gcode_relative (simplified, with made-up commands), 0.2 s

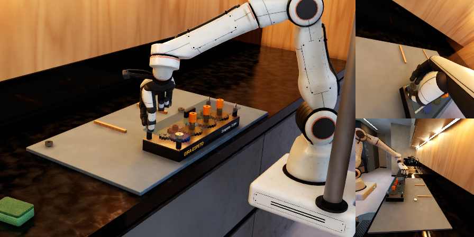R 557 191 113, -1 -1 -100, 70 -71 0, 29, tips 21 42 176, 34 92 178, 9 92 178, -14 57 93, -30 56 84. Base. Camera -362 1471 736, 50 -79 -36, -83 -55 5

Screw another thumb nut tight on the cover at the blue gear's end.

G91 G1 X-0.9 Y-0.2 Z-0.5 A0.0 B0.2 C20.1 S21.0
M100 (thumb) 0.9 4.2 0.0
M100 (index) 0.0 -5.0 0.0
M100 (middle) 0.0 -4.9 0.0
